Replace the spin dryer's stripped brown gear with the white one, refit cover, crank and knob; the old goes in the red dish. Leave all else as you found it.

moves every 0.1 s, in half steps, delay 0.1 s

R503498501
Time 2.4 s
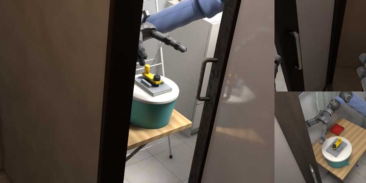C530 R539677623556526421418502442152t500408677i515590678m485590678e512726769

R504498500 B499503497
B496511488
B493522477
B489533467
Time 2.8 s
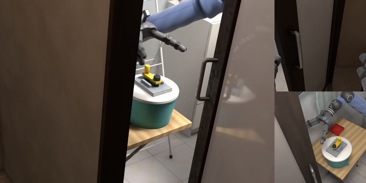C530 R539677626554525420417502444152t500408677i515590678m485590678e514726772

R508494499 B486543458
B485551450
B484557443
B482560439
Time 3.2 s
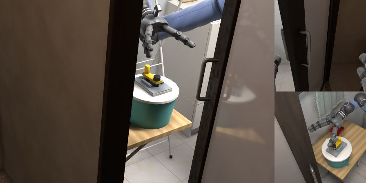C530 R548677639543526413410502456152t500408677i515590678m485590678e540726785

B481561438
B482560439
B483558442
B484553447
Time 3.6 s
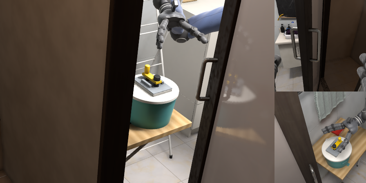C530 R561677655526526407403502474152t500408677i515590678m485590678e581726801

B486546454
B489537463
B492526474
B495515485
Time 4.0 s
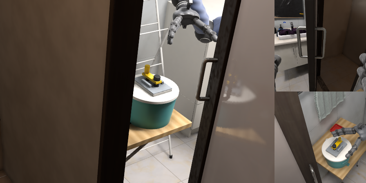C530 R572677664513526404401502487152t500408677i515590678m485590678e614726807

hold
hold
hold
hold
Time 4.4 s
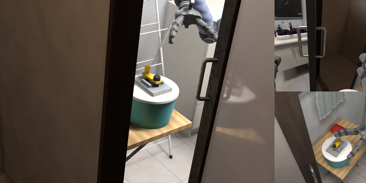C530 R573677666512525404401502488152t500408677i515590678m485590678e620726808

hold
hold
hold
hold
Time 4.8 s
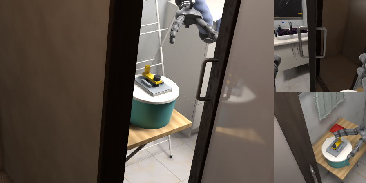C530 R574677666512526404401502488152t500408677i515590678m485590678e619726808

R483500494502494516500t500506500i500494500m500494500
R462504489502486535500t500512500i500488500m500488500
R444508482506480549500t500511500i500489500m500489500
R433512480507478559500t500510499i500490499m500490499
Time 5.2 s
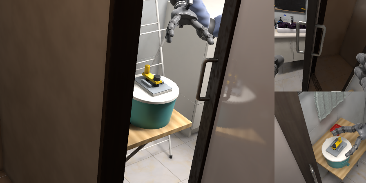C530 R566679664515531406404480479138t500419677i515579679m485579679e612719806

R430512479510476562500t500507499i500490499m500490499
R436512477512476562500t500506500i500489500m500489500e436448460
R439512474514478561500t500506500i500488500m500488500e441458451
R441516469515478558500t500507500i500487500m500487500e443450455
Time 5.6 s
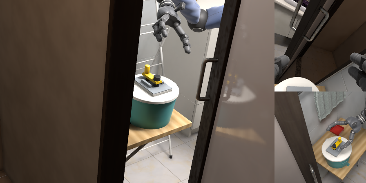C530 R552682660515543411425446461120t500426677i515569678m485569678e601709801

R445516467520478559500t500508500i500488500m500488500e445446456
R452518462523478556500t500508500i500488500m500488500e446444452
R456520457527480554500t500508500i500488500m500488500e447432456
R465520453529484549500t500509500i500488500m500488500e453424464
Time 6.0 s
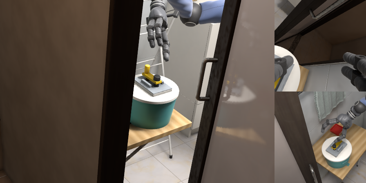C530 R539688652509560421461429442096t500435677i515554678m485554678e589697790

R481518454530488540500t500509500i500488500m500488500e459422470
R490518455532492533500t500510500i500488500m500488500e460416466
R496514461531494531500t500509500i500488500m500488500e465414468
R500510472530494529500t500511500i500488500m500488500e471414474
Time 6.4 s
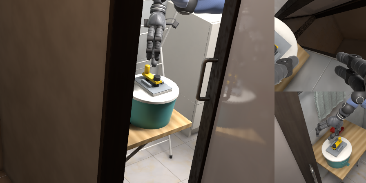C530 R534693643496577437488437423071t500446677i515540678m485540678e579680782

R505508479529494527500t500512500i500489500m500489500e476414477
R510504486528492528500t500512500i500495500m500495500e480408480
R513496495528490528500t500512500i500496500m500496500e485408482
R516494503527490526500t500512500e487406483
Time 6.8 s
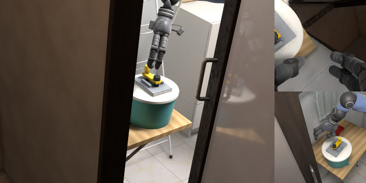C530 R534696639482587454505454411046t500460677i515529678m485529678e573660776

R517490506527490526500t500502499i500497499m500497499
R523490517527488526500t500510497i500490498m500490498e500404489
R526482524526488524500t500502500i500499500m500499500e507392502
R527480533526488524500t500513497i500493498m500493498e512390498
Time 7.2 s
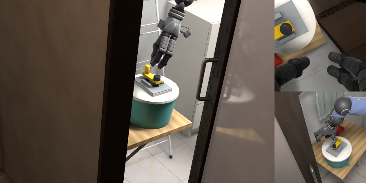C530 R537695643468589469520475405031t500470675i515523677m485523677e571639773

R528480534525490521500t500499501i500505501m500505501e514398493
R527482537523494517500t500499501i500504501m500504501e517406494
R525480538523496515500t500496502e520404490
R525484538521498511500e523404483
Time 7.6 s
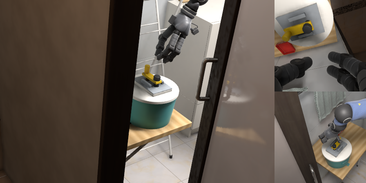C530 R542691651455588483529496404031t500472676i515526678m485526678e574616772

R515494535517518494500e520410469
R501506532510540475500e516422458
R488516519503552463500e514434456
R482522509495554459500e515444460
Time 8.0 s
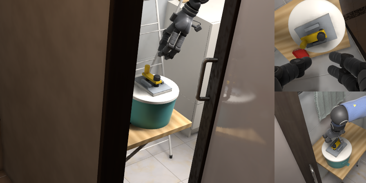C530 R544692659462592499511504401033t500471676i515527678m485527678e579595765

R478522504492554460500e513454467
R478520504490552461500e509466473
R483516500490542467500e499494485
R487512499492530478500e490518497
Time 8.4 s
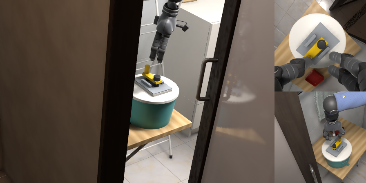C530 R539698660495600502468500405033t500471676i515527678m485527678e582584757

R493506498496516489500e490522502
R499498498499506496500
hold
hold
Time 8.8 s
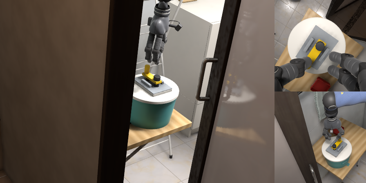C530 R538699660501600500461500408033t500471676i515527678m485527678e581586757

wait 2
R504498499
hold
R506496498
hold
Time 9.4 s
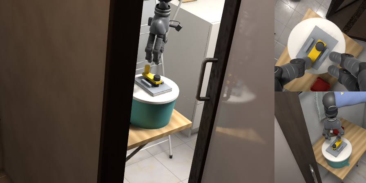C530 R538699660500600500461500408033t500471676i515527678m485527678e581586757

hold
hold
R506512500498498501500
R512528498498496501500
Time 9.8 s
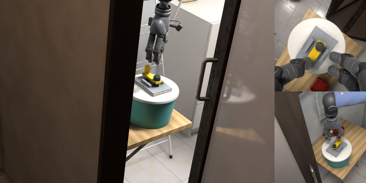C530 R538699660500600500461500408033t500471676i515527678m485527678e581586757

R518548496500494500500
R519562495500494500500e485530495
R514560497500494500500
R506548500
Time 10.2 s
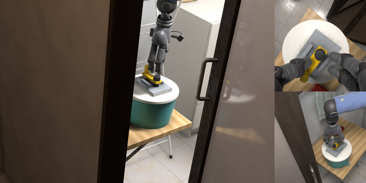C530 R541711659500600500465500406033t500471676i515527678m485527678e579591757

R504534499
R504524499
R502510499
hold
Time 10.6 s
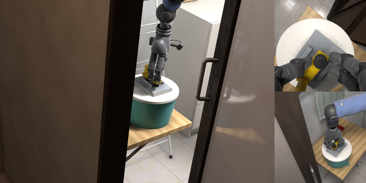C530 R542719659500600500466500406033t500471676i515527678m485527678e577596756

hold
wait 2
Rt500508500i500492500m500492500
R504496499t500503499i500498499m500498499
R504496499501500502500t500513496i500490497m500490497
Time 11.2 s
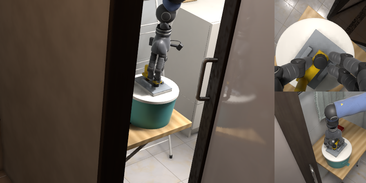C530 R542719659500600500466500406026t500475677i515524678m485524678e576596756

R504496499501498502500t500499500i500495500m500495500
R502496499500488500500i500498501m500498501
R501496497500476500500t500501500i500501501m500501501
R502498499500456500500t500515495i500492497m500492497e502490493
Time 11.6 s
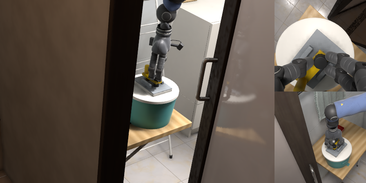C530 R542719659500600500472500404021t500475676i515519678m485519678e577596756

R502496499500438500500t500529488i500481492m500481492
R501496497501422502500t500532485i500477490m500477490
R500496496501410502500t500530485e506482487
R503496497500406500500t500530485i500477490
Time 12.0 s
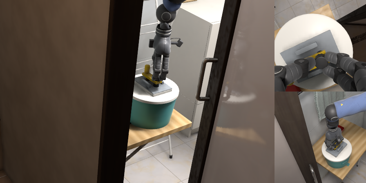C530 R541719660500600500523500403014t500480675i515518677m485516676e577593755

R503494497500404500500e508478486
R503494497501404502500
R505496496501404502500e507478485
R505494496500404500500
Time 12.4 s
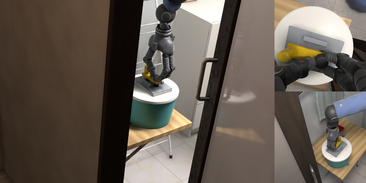C530 R541719659500600500582500442014t500480675i515518677m485516676e580587752

R504494499500404500500e508478482
R504496499501404502500
R506494498501404502500
R504494499501402502500e509476479
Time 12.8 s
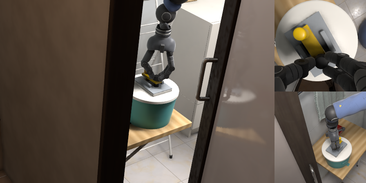C530 R541719659500600500599500512014t500480675i515518677m485516676e582581749

R504496499501402502500
R504494499501402502500e511476477
R503494501502402499500
R503496501502402499500
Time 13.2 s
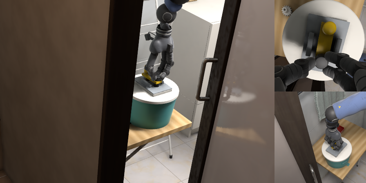C530 R542719659500600500556500583014t500480675i515518677m485516676e585574743

R503496501500404500500
R503494501500406500500e502496495
R503494501501406502500e498504501
R501496502501406502500e496506501
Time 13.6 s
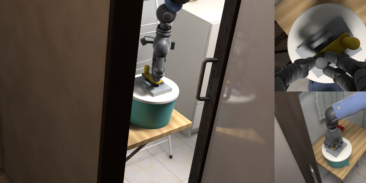C530 R542719659500600500487500599014t500480675i515518677m485516676e587571741

R500494500500406500500e496506501
R500494500500406500500e496506500
R500496500501404502500e496506500
R500494500501416502500e496506500
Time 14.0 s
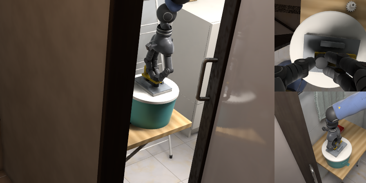C530 R542719659500600500431500572014t500480675i515518677m485516676e587571741

R499494498500454500500
hold
hold
R502496499500500500500
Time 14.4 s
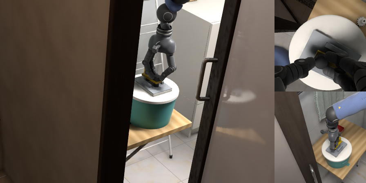C530 R542719659500600500412500548014t500480675i515518677m485516676e587571742

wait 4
R502496499500500500500
hold
hold
hold
R501496497501504502500t500519492i500485495m500488496e491514505
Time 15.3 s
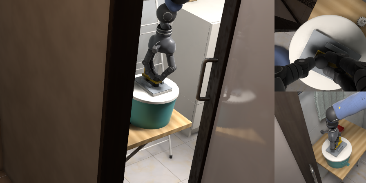C530 R542719659500600500412501548014t500480675i515518677m485516676e587571742

R501496497501510502500t500503499i500497499m500498499e487522511
R499494498500516500500t500499500i500501500m500501500e482532521
R499494498500524500500t500498500i500502500m500502500e480540527
R501492497500536500500t500498500i500503500m500502500
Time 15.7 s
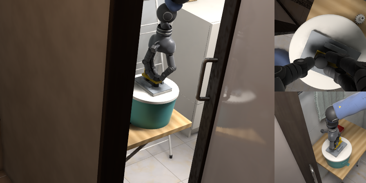C530 R542718659500600500418500558019t500477676i515519677m485518677e584577746

R501490497500552500500
R503490497500572500500t500500499m500501499
R504490499500586500500
R502492499500594500500t500501500
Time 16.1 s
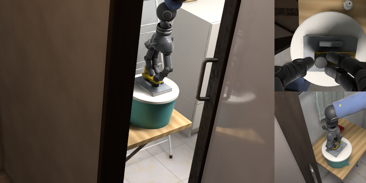C530 R542717659500600500450500587022t500476676i515521677m485520677e582580748

R502496499500594500500t500500501i500501500m500503501e488528513
R504498499500594500500t500499501i500502500m500504501
R504496499500596500500t500498500e489526511
R502498499500596500500t500498500i500502501m500503501
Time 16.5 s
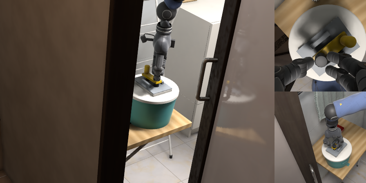C530 R542716659500600500521500598024t500476676i515523677m485522677e580585752

R502498499500594500500
R502496499500596500500e489528511
R503498501500596500500
R502496499500594500500e490526508
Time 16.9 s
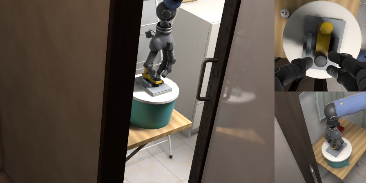C530 R541716659500600500581500559027t500474676i515524678m485524678e578591755

R502498499500594500500
R504498499500594500500e492524507
R504498500500594500500
R504496500500596500500e492524507
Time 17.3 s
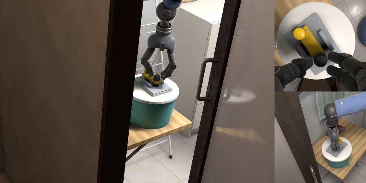C530 R541717659500600500600500490027t500474676i515524678m485524678e577596757

R502496499500596500500
R502496499500594500500e493522505
R504498499500594500500
R504498499500596500500e493522505
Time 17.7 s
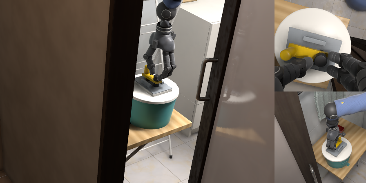C530 R542716659500600500561500420027t500474676i515524678m485524678e575601758

R504498499500596500500
R504496500500594500500e494522507
R504498500498594501500
R504498499498596501500e495520504
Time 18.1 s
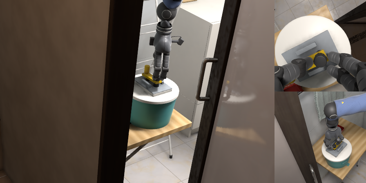C530 R542716659500600500501500400027t500474676i515524678m485524678e574604759

R504500499500596500500
R503500497500594500500
R503504497500594500500e494520500
R504506499500594500500
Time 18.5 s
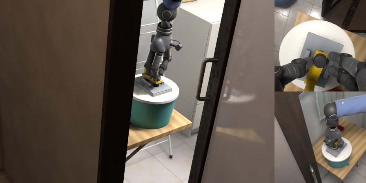C530 R542717659499600500434500425027t500474676i515524678m485524678e573609760

R504504499498576501500
R504502499498538501500
R504498500500510500500
hold
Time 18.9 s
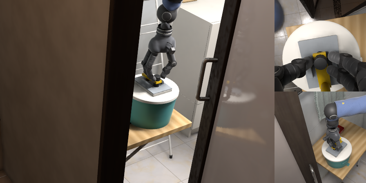C530 R542719659499600500408499461027t500474676i515524678m485524678e572612761

hold
R502496499
hold
R502496499
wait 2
R502496499500496500500t500504500i500494499m500495500e502492499
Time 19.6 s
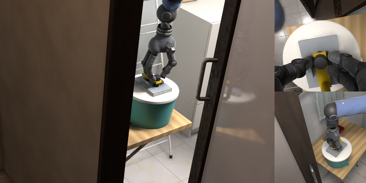C530 R542718659500600500408500461027t500474676i515524678m485524678e572612761

R502496499500492500500e504480494
R504494499500486500500t500504500i500495500m500495500
R504496499500478500500t500501500i500501500m500499500
R502498499500464500500t500503499i500499500m500498499
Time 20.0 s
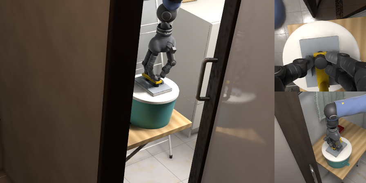C530 R542718659500600500412500453020t500477677i515519678m485520678e573609760

R502498499500448500500t500507497i500496498m500495498
R502496499501430502500t500510496i500493497m500493497e503488497
R501496497501414502500t500510496i500493497
R501496497500406500500i500494498e504482494
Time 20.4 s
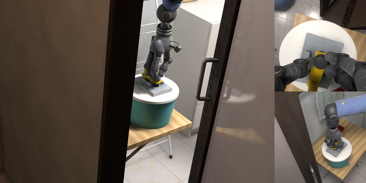C530 R542718659499600500442499419017t500478676i515518677m485518677e573607760

R499496498500404500500t500511496i500495499m500494498
R501494497501404502500
R501494497501404502500e504486492
R501496497500406500500
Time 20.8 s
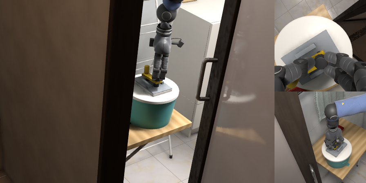C530 R542718659500600500511500401017t500478676i515517677m485518677e574603759

R501494497500406500500e504484492
R501496497501404502500
R502496495501404502500e505482490
R502494495501406502500
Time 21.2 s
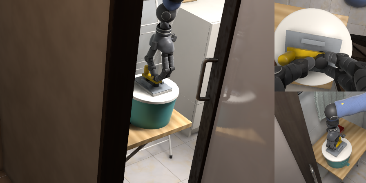C530 R541718659500600500574500433017t500478676i515517677m485518677e576599758

R502494495501404502500e505482490
R503496497500404500500
R503496497500406500500e506480487
R503496497500404500500
